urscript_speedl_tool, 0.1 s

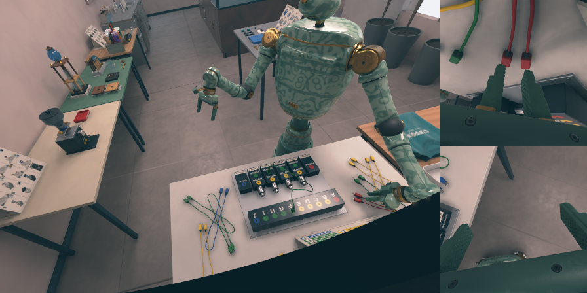R -170 677 883, -30 91 -29, -70 0 72, 110. L 598 936 456, -43 82 39, -66 1 -75, 22. Base. Camera 985, -9 73 68, 99 13 0

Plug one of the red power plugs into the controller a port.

speedl(in_tool([0.000, 0.000, 0.000, 0.00, 0.00, 0.00]), a=5) # right
rq_move(0) # right
speedl(in_tool([-0.006, -0.012, 0.018, 0.00, 0.00, 0.00]), a=5) # left
rq_move(204) # left
set_base([0.000, 0.000, 0.00])
